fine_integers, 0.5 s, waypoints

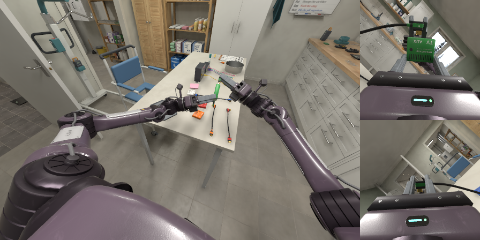R 672 147 328, 14 93 34, 71 15 -69, 25. L 594 150 265, 44 -85 28, -72 -15 68, 69. Camera 127 44 590, 60 36 -71, 51 -86 0
67150,14669,32839,-12024,-3752,-7847,2476,59437,15031,26519,13467,-2038,10744,6899

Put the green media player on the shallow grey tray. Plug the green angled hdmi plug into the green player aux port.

66889,14680,32580,-11922,-3693,-7960,0,59389,15007,26532,13467,-2043,10751,5903
